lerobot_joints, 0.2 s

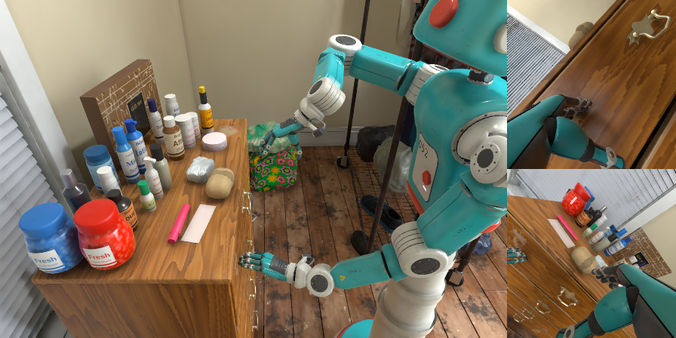R joints 109 39 -102 120 55 -74 92, 376 -63 285, 11 8 -99, 99 -5 10, 63, tips 10 -11 79, 14 71 81, 2 73 81, -8 73 79, -17 68 68. L joints 20 -3 0 50 -44 25 37, 442 71 55, 71 -24 -67, -63 22 -75, 63, tips 10 8 81, 14 -69 82, 3 -70 83, -10 -69 80, -19 -69 67. Torso joints 401. Camera 400 563 699, 5 -81 -58, -100 -3 -5
{"right_j1.pos": 108.6, "right_j2.pos": 39.5, "right_j3.pos": -102.4, "right_j4.pos": 119.7, "right_j5.pos": 55.1, "right_j6.pos": -74.5, "right_j7.pos": 92.3, "right_grip.pos": 100, "right_thumb_x.pos": 10.4, "right_thumb_y.pos": -11.1, "right_thumb_z.pos": 79.2, "right_index_x.pos": 13.7, "right_index_y.pos": 71.0, "right_index_z.pos": 81.5, "right_middle_x.pos": 2.4, "right_middle_y.pos": 73.0, "right_middle_z.pos": 81.3, "right_ring_x.pos": -8.1, "right_ring_y.pos": 73.5, "right_ring_z.pos": 78.5, "right_little_x.pos": -17.5, "right_little_y.pos": 68.5, "right_little_z.pos": 67.6, "left_j1.pos": 19.8, "left_j2.pos": -2.8, "left_j3.pos": -0.4, "left_j4.pos": 49.7, "left_j5.pos": -44.3, "left_j6.pos": 25.1, "left_j7.pos": 37.1, "left_grip.pos": 100, "left_thumb_x.pos": 9.9, "left_thumb_y.pos": 7.8, "left_thumb_z.pos": 81.3, "left_index_x.pos": 13.9, "left_index_y.pos": -69.5, "left_index_z.pos": 82.1, "left_middle_x.pos": 2.7, "left_middle_y.pos": -69.9, "left_middle_z.pos": 82.7, "left_ring_x.pos": -9.6, "left_ring_y.pos": -68.7, "left_ring_z.pos": 80.2, "left_little_x.pos": -19.0, "left_little_y.pos": -69.0, "left_little_z.pos": 67.4, "t1.pos": 400.6}

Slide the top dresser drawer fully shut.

{"right_j1.pos": 108.8, "right_j2.pos": 39.6, "right_j3.pos": -102.3, "right_j4.pos": 120.3, "right_j5.pos": 55.4, "right_j6.pos": -74.8, "right_j7.pos": 92.5, "right_grip.pos": 100, "right_thumb_x.pos": 10.4, "right_thumb_y.pos": -11.6, "right_thumb_z.pos": 79.5, "right_index_x.pos": 13.9, "right_index_y.pos": 73.4, "right_index_z.pos": 79.6, "right_middle_x.pos": 2.4, "right_middle_y.pos": 73.1, "right_middle_z.pos": 81.2, "right_ring_x.pos": -8.0, "right_ring_y.pos": 73.3, "right_ring_z.pos": 78.3, "right_little_x.pos": -17.8, "right_little_y.pos": 69.6, "right_little_z.pos": 66.5, "left_j1.pos": 20.9, "left_j2.pos": -1.5, "left_j3.pos": -3.3, "left_j4.pos": 48.1, "left_j5.pos": -37.6, "left_j6.pos": 24.4, "left_j7.pos": 33.5, "left_grip.pos": 100, "left_thumb_x.pos": 9.9, "left_thumb_y.pos": 7.6, "left_thumb_z.pos": 81.3, "left_index_x.pos": 13.9, "left_index_y.pos": -69.5, "left_index_z.pos": 82.1, "left_middle_x.pos": 2.7, "left_middle_y.pos": -69.8, "left_middle_z.pos": 82.7, "left_ring_x.pos": -11.2, "left_ring_y.pos": -78.1, "left_ring_z.pos": 77.3, "left_little_x.pos": -18.6, "left_little_y.pos": -68.7, "left_little_z.pos": 67.6, "t1.pos": 400.6}
